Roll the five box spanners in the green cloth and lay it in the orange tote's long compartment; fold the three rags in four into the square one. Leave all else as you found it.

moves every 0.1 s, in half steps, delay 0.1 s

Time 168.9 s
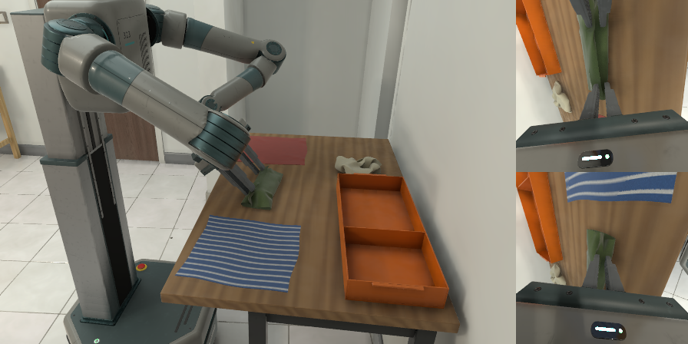C527 R491650513565576499426564522014e477578438 L499650545563576485425565512014e506570617

R476472502 L473470507
R471462501 L471460507
R476458502501500504500 L474456502499500506500
R482458500502498510500 L483458498499502513500
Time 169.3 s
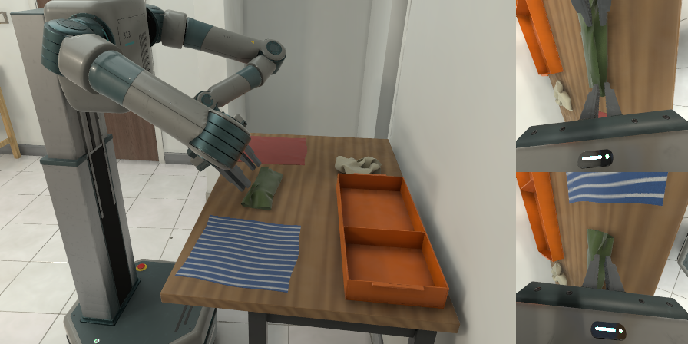C527 R487645513565576499426563522014e478578439 L495645546563576485425565512014e507569616

R494468499504498516500 L494470493500504518500
R504480499507498521500 L504482489500504525500
R511490502508498525500e498446457 L509492486500506527500e504444534
R515498501508498527500 L510498483499506529500e504444536
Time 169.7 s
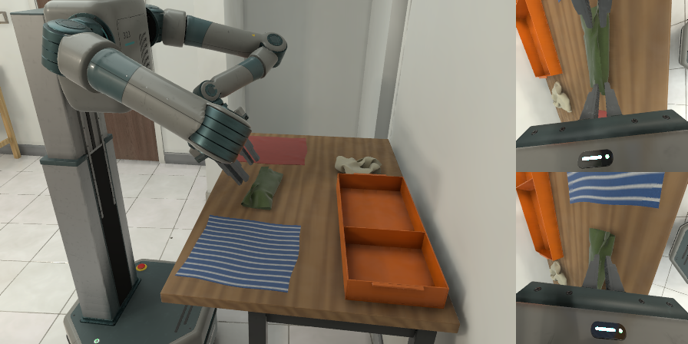C527 R487641513557582502420555523014e478572434 L495641545553583484418556514014e508562620

R517498502508498527500 L512498483499506529500
R517500502508498527500 L510500483499506529500
R515498503510498526500 L512498483499504529500
R515498503511498528500 L512498483499506529500
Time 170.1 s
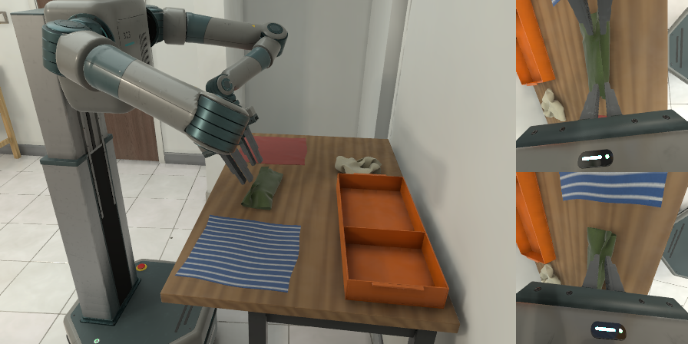C527 R490642513545589506413542524014e477564428 L497641542540590482411542516014e508554625

R516496500511498528500 L512498483499506531500
R516496500509498529500 L513498485499506531500
R517496502508498527500 L511498485499506529500
R515496503510498526500 L510496483499504529500
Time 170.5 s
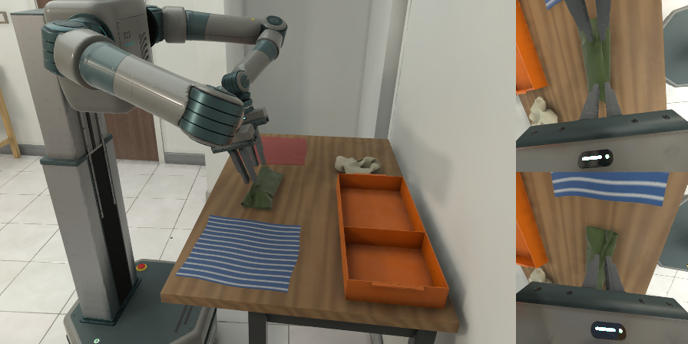C527 R493641513530595511407527525014e475559424 L499642540524595481406527519014e508549628

R515498503510496526500 L510496483499504529500
R517496502510496526500e495472487 L512496483499504529500e502478501
R517496502510498526500e498474492 L513496485497506530500e501478498
R515496503508498525500 L513494485497506530500e501486496
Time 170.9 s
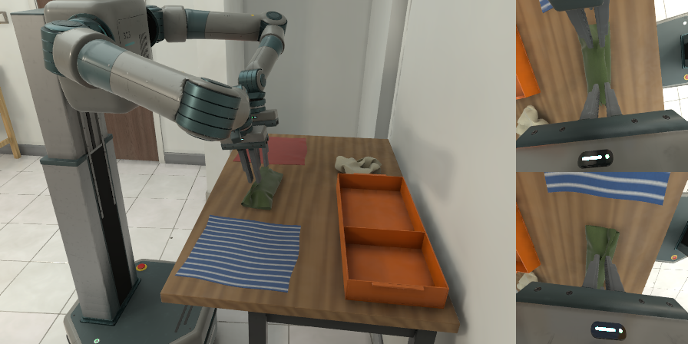C527 R496641513516597516404512524014e474554421 L501641537508598481403512522014e508545628

R513494501507498521500 L509496487498504525500
R509496502506498517500 L505496488498504519500
R504496501 L502496493
R500496502503500505500
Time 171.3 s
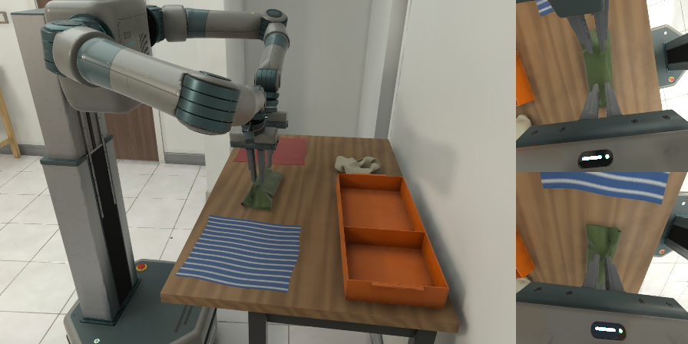C527 R498641514506598520403501524014e474552421 L503641535496598480403501524014e508544628

hold
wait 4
R498500500
R498502500
hold
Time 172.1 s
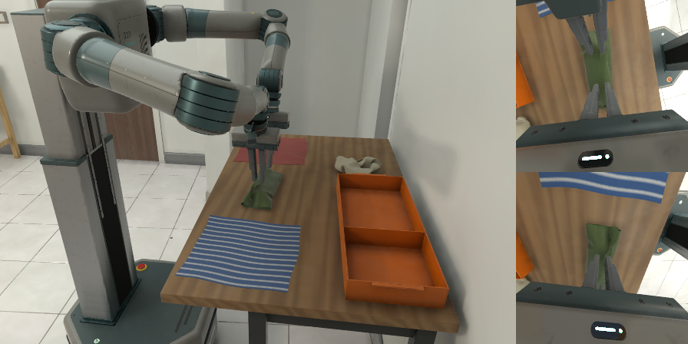C527 R498641514505598520403500524014e474553421 L503641535495598480403500524014e508544628

hold
hold
R498498500
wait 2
R500502500500504500540 L500504500500504500540
R500508500500508500540 L502510501500506500540
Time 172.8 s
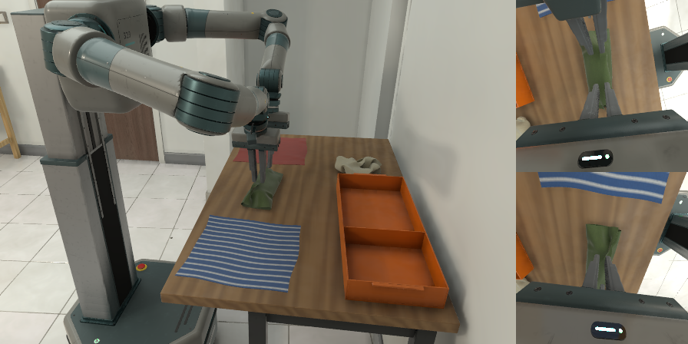C527 R498641514505598520403500524014e474553421 L503641535495598480403500524014e508545628

R500514502498508500540 L504516501500506500540
R500516502498504500540 L504518501500504500540
R502518501500502500540 L504518501500502500540
R502518501500500500514 L504520501500502500511
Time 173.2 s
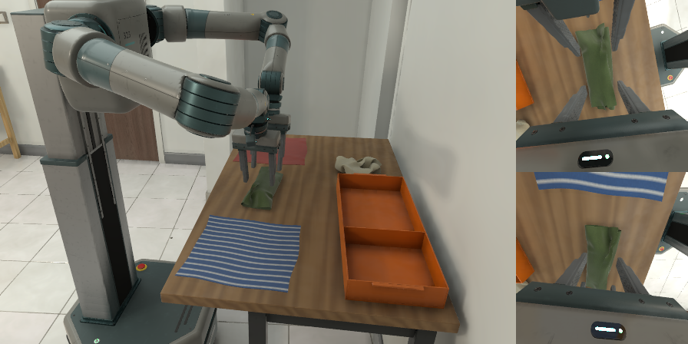C527 R498643514505598520404500527096e474555421 L504643535494598480404500527098e508546627

R500524500 L504526501
R500532500 L502532500500500500500
R498538500 L500538500
R498540500 L498540500
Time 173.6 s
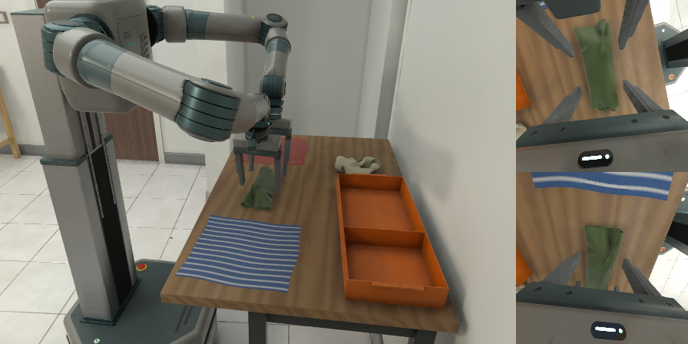C527 R499647514505598520404500527100e474558422 L505648535494598480404500527100e508550627

R498536500 L498536500
R498530500 L496530501
R498520500 L498520500
R498512500 L498512500
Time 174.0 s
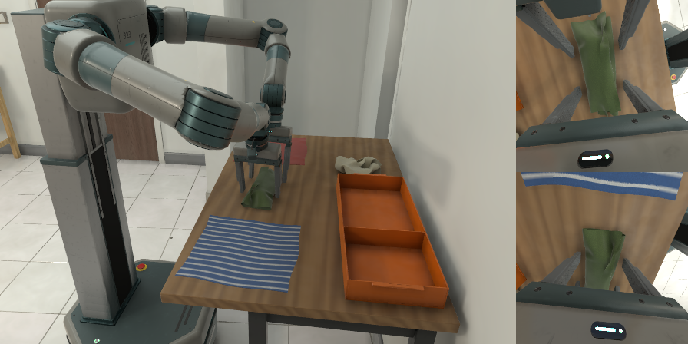C527 R499653514505598520404499527100e474561423 L505653535494598480404500527100e508553626

hold
hold
hold
hold
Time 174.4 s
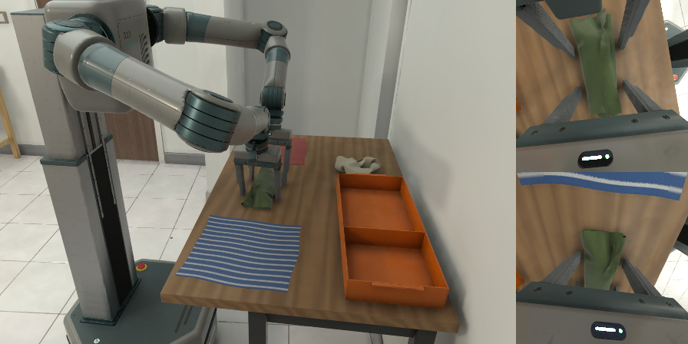C527 R499655514505598520404500527100e473562423 L505655535494598480404500527100e508554626

R498498500500500500487 L498498500500500500487
hold
hold
hold
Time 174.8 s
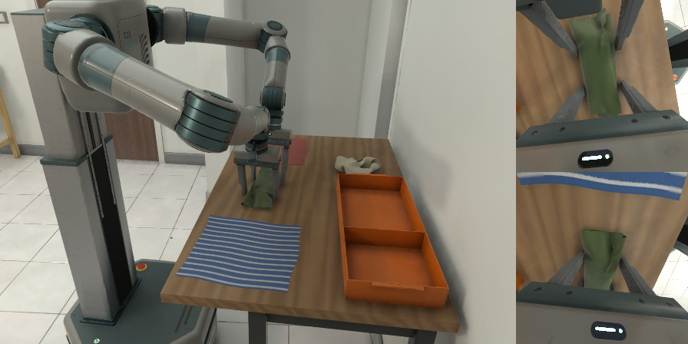C527 R499655514505598520404500527087e473562423 L505655535494598480404500527087e508554626

R498498500500500498493 L498498500500500500493
hold
hold
R498500500500500500500
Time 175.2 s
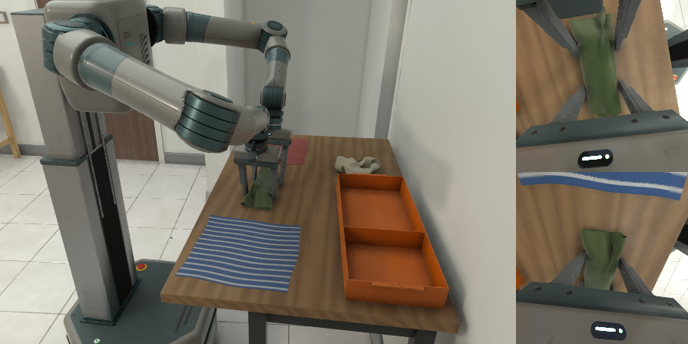C527 R499654514506598520404500527080e473562423 L505655535494598480404499527080e508554626

hold
hold
hold
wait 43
R498498500500500500494 L498498500500500500494
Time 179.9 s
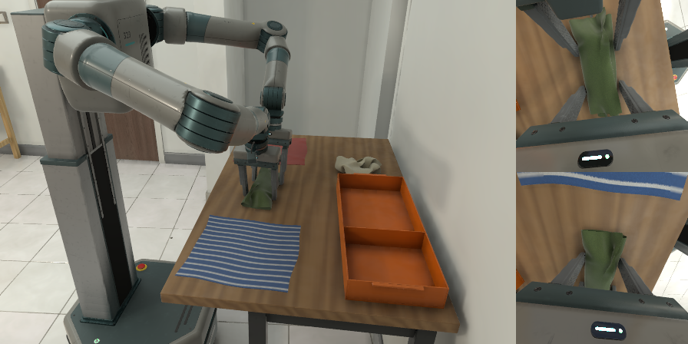C527 R499655514506598520404500527080e473562423 L505655535494598480404499527080e508554626

hold
hold
hold
R498498500500500500495 L498498500500500500495
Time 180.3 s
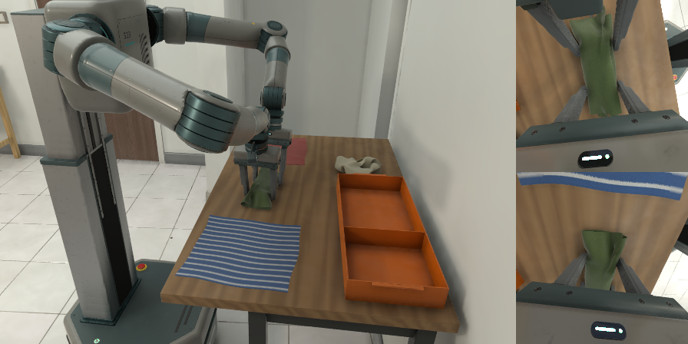C527 R499655514505598520404500527074e473562423 L505655535494598480404499527074e508554626

hold
hold
hold
R498498500500500500495 L499500502500500500495
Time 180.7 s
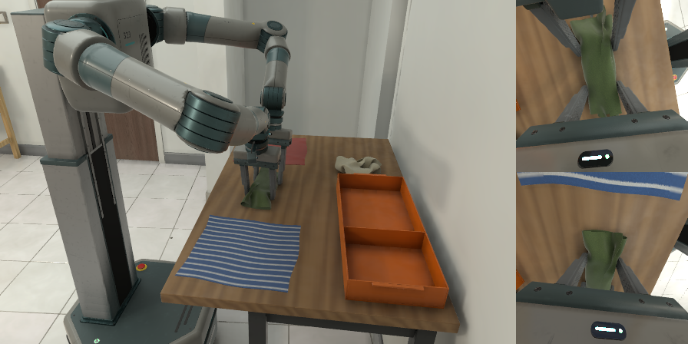C527 R499655514505598520404500527070e473562423 L505655535494598480404499527069e508554626

hold
hold
hold
R499498502500500500495 L498498500500500498495
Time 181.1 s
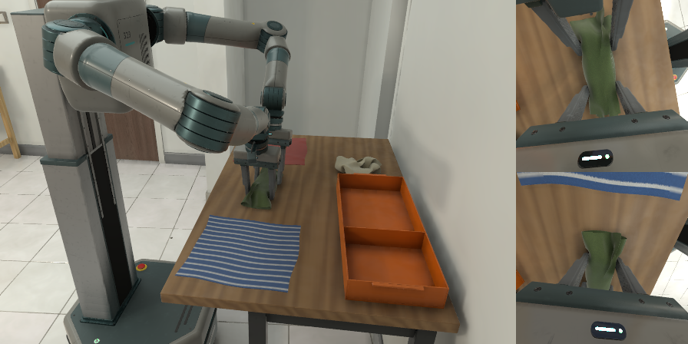C527 R499655514505598520404500527065e473562423 L505655535494598480404499527065e508554626

hold
hold
L498498500500500500500
hold
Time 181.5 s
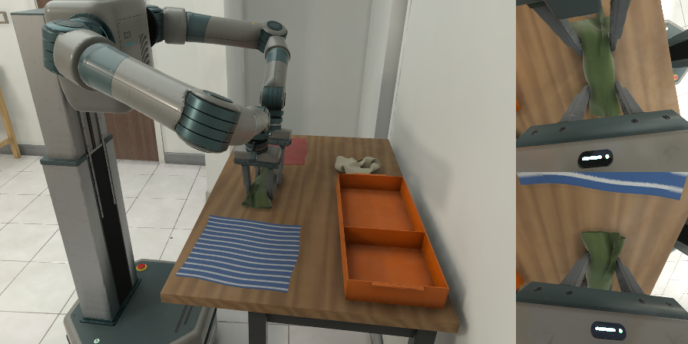C527 R499655514505598520404500527060e473562423 L505655535494598480404500527060e508554626

R498498500500500500496 L498498500500500500496
hold
hold
hold
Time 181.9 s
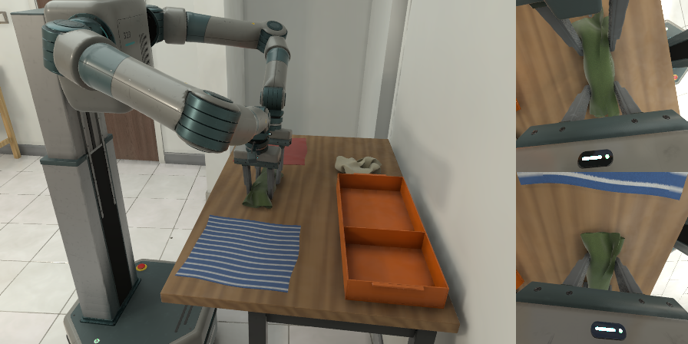C527 R499655514505598520404500527056e474562423 L505655535494598480404500527056e508554626

R498498500500500498496 L498498500500500500496
hold
hold
R496498501500500500500
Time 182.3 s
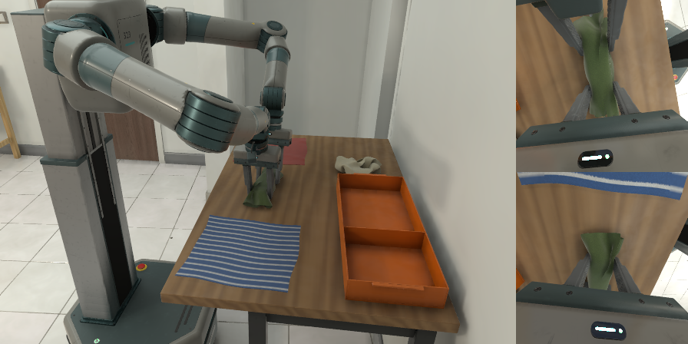C527 R499654514506598520404500527052e473562423 L505655535494598480404500527052e508554626

hold
R496498501500500500496 L498498500500500500496
hold
R498500500
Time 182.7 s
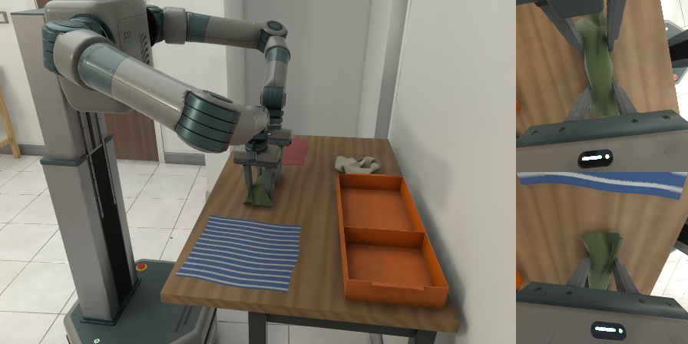C527 R498654514506598520404500527048e473562423 L505655535494598480404500527048e508554626

hold
R498500500500500500495 L496498501500500500495
R498498500
hold
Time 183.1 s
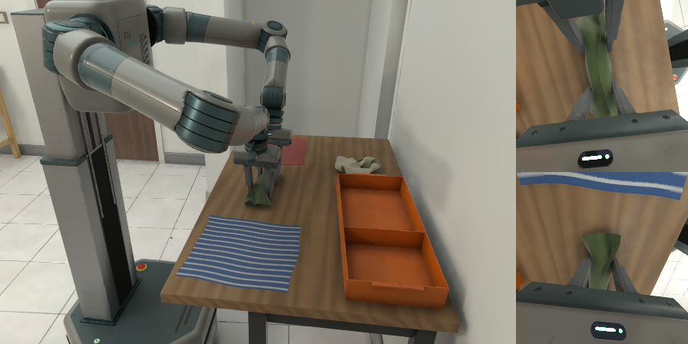C527 R498655514506598520404500527044e473562423 L505655535494598480404499527044e508554626

L498500500
hold
hold
hold
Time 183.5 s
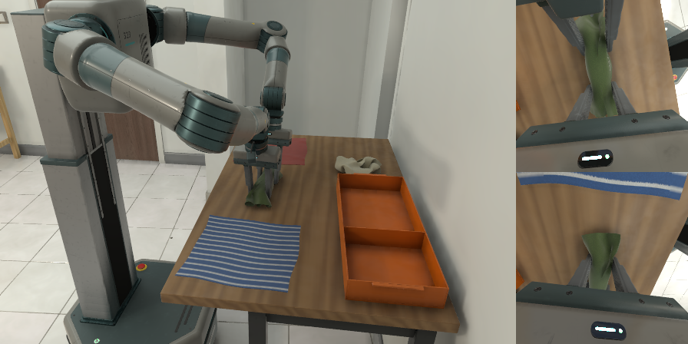C527 R498655514506598520404500527044e473562423 L505655535494598480404499527044e508554626

hold
R498498500500500500496 L498498500500500500495
Le501494498
hold
hold
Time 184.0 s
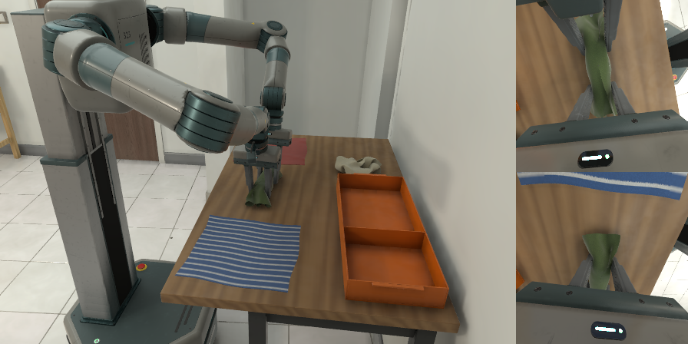C527 R499655514506598520404500527042e473562423 L505655535494598480404499527043e508554626

hold
hold
R498498500500500500494 L498498500500500500492
hold
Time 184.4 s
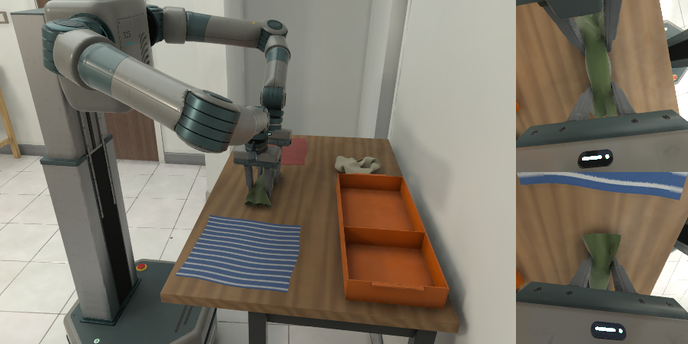C527 R499654514506598520404500527041e473562423 L505655535494598480404499527042e508553626

L498500500500500500504
hold
hold
hold
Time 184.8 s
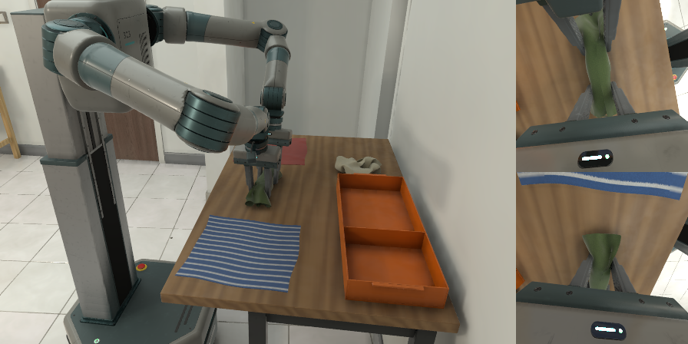C527 R499654514506598520404500527041e473562423 L504655535493598480404499528042e508553626

hold
hold
hold
hold
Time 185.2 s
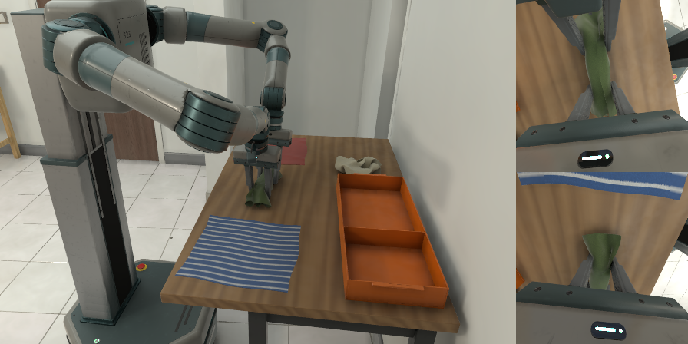C527 R499654514506598520404500527041e473562423 L504655535493598480404499528042e508553626

hold
R498496500500500500490 L500494500500498498490
R498490500 L500488500
R498482500 L500480500
R500476500 L502474500500500500500
R503472497500500500504 L504470499
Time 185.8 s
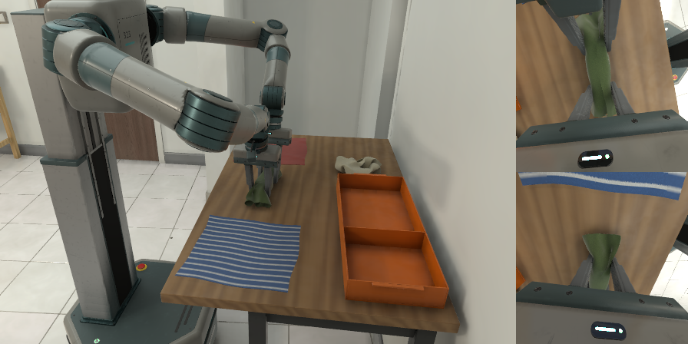C527 R499653514506598520404500527040e473561422 L505653535494598480404500527041e508552626

R507468496 L507466496
R509468496 L509466496
R511470493e504476499 L509470494
R509476494e504478499 L509472496
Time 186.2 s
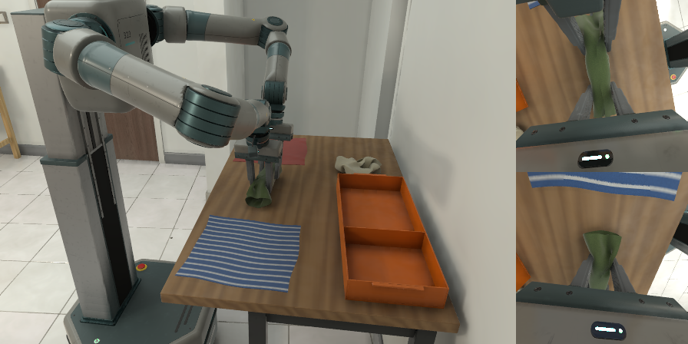C527 R500649513506598520404500527040e474558421 L506649534494598480404499527040e509549626

R507480496 L507478496
R503486497 L503484497
hold
hold
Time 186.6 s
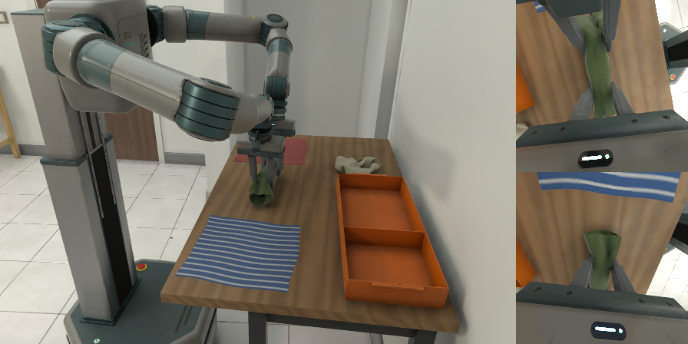C527 R501646512506598520404500527039e474555421 L507646534494598480404499527040e509548626

hold
hold
hold
R506498499498498500490 L506494499498498499490
R515496492 L513492495
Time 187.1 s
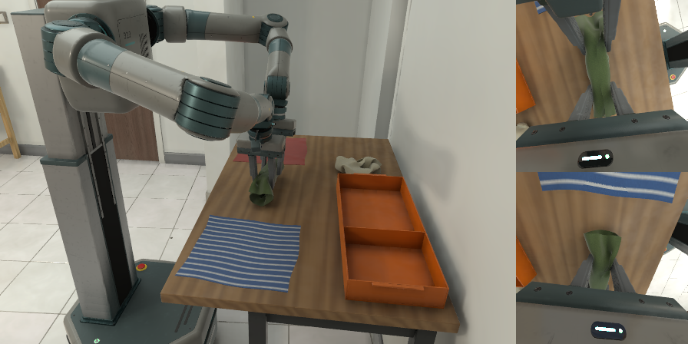C527 R501646512506598520404500527039e474555421 L507646534494598480404500527040e509548626

R528492487498498499500 L526490488
R537490481499498496500 L537488481499498496500
R548488476499498494500 L546486477499496496500
R555486472499496494500 L551484473499496494500
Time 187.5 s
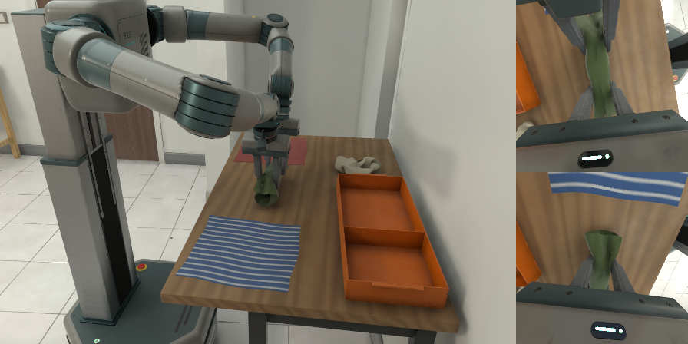C527 R507645510506598520403501526039e474554420 L513645531495598480403501526040e509548624

R559484472499496494500 L555482472499496494500e506494472
R559482472499496494500 L557480472498496492500e507490468
R561482471498498492500 L557480472498496492500e507488468
R559480470496498493500 L557478470496496493500
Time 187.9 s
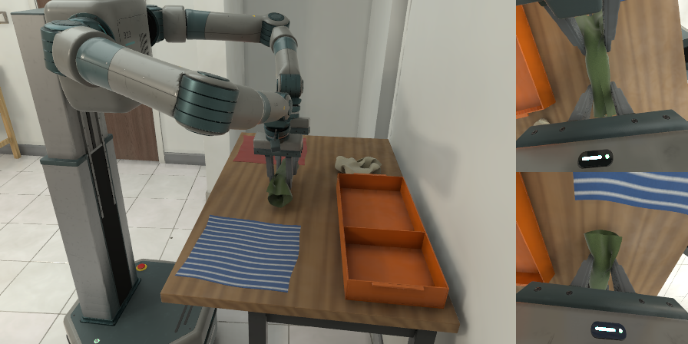C527 R516643505509598519403504523039e473552420 L522643527499598479403504524039e510546619

R558478468496498493500e502482500 L557476470496496493500
R558474468499496494500e502484501 L555474470496496493500
R556474468499496494500e502484501 L553472471498494492500
R554474469499496494500e502486501 L550472469498494492500
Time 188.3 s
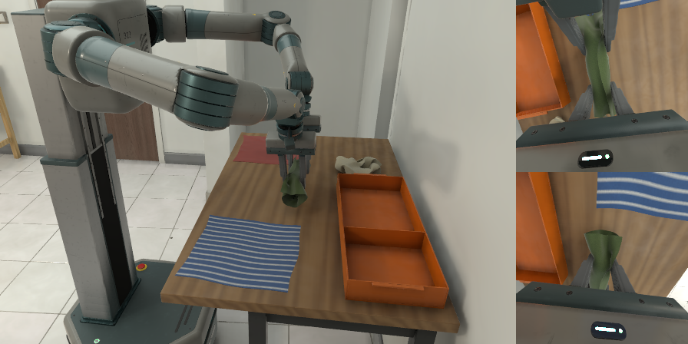C527 R526639500512598518403508521039e473549419 L531639522503598478403508522039e511544615

R554470467498496492500 L550468469498496492500
R554468467498498492500 L550468469498496492500
R554468467498498490500 L552466469498496492500
R554470469498496492500 L552468469498496492500
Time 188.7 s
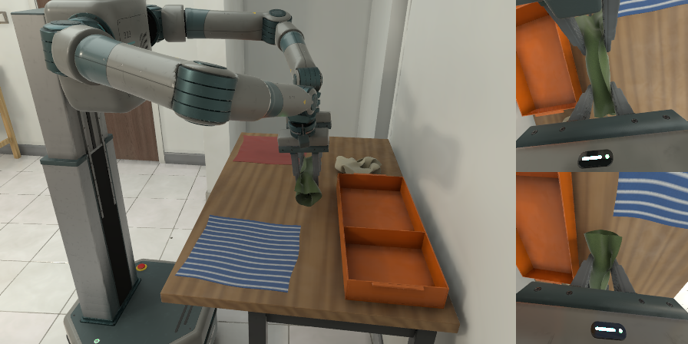C527 R535635495515597518402511519039e473547418 L539635517507597478403511519039e511543610

R556474468498496492500 L553472471498496492500
R557476470498496492500 L555476470498494492500
R559480470 L557480472498496492500
R559484472498498492500e514496517 L558482474498496492500
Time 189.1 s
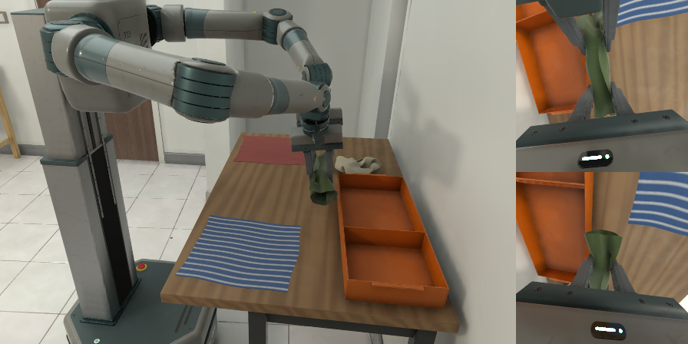C527 R544632490518597518403515517039e473546419 L547632511510597477403515517039e512542604

R559488473 L560486475498496492500
R562492475499498494500 L560490475
R564492474499498494500 L562492477499496494500
R562494475 L562494477499496494500
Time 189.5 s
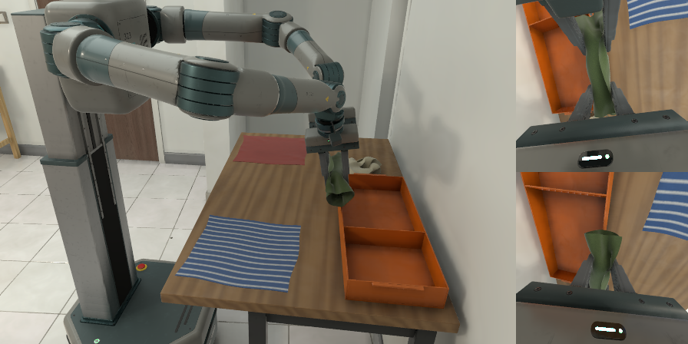C527 R554631486521596518403518515039e475546421 L557631507513596477403517516039e512544597

R562496475497498495500 L560496477498496492500
R562498475497498495500 L560496477
R562500477 L561500479498496492500
R560504477499500494500e524514540 L561504479
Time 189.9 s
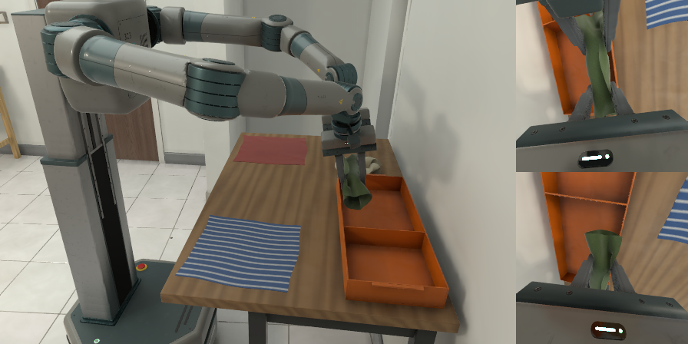C527 R564631482523596517403520514039e478547425 L567631503516596477403520514039e511546589

R555518481 L554516483499498494500
R548530484499500496500 L546530487
R534542488 L533542490499498496500
R525546492 L523544494
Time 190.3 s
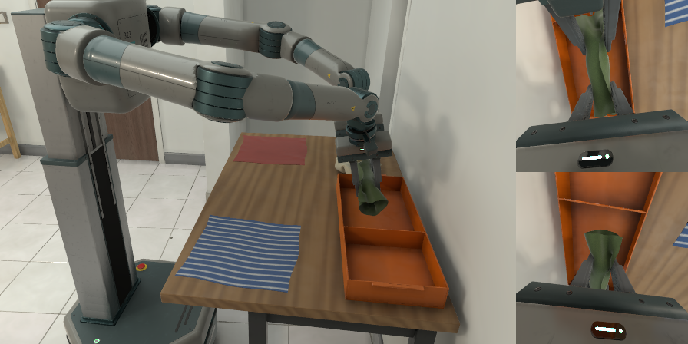C527 R572635479524595518403522513039e480551430 L575635500518596476403521514039e509551580

R514542497 L514540499
R508532498 L509530502
L503518503
R500506500
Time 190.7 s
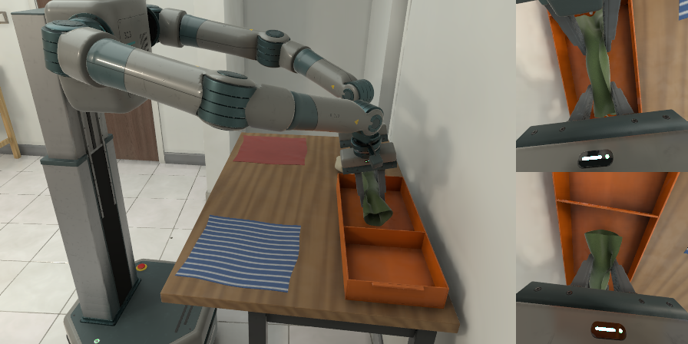C527 R575641478524595518403522513039e481555433 L578641500518595476403522514039e507556576

R498500500
hold
hold
hold
hold
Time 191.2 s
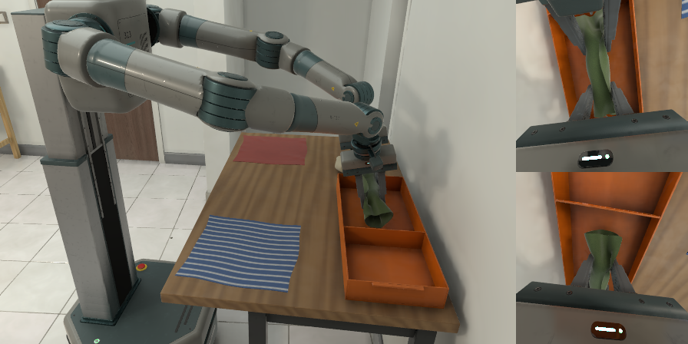C527 R575642478524595518403522513039e481555433 L578642500518595476403522513039e507556576

hold
hold
hold
hold
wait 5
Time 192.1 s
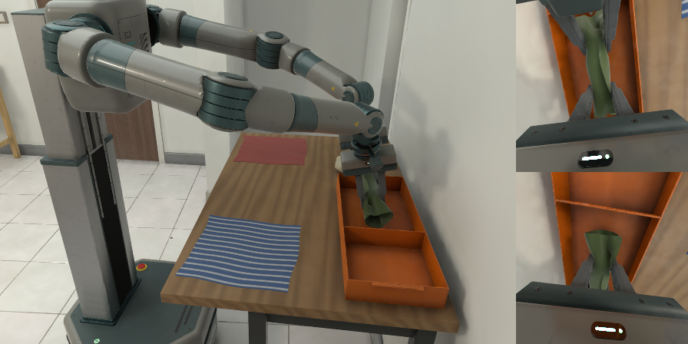C527 R575642478524595518403522513039e481555433 L578642500518595476403522513039e507556576

hold
hold
hold
hold
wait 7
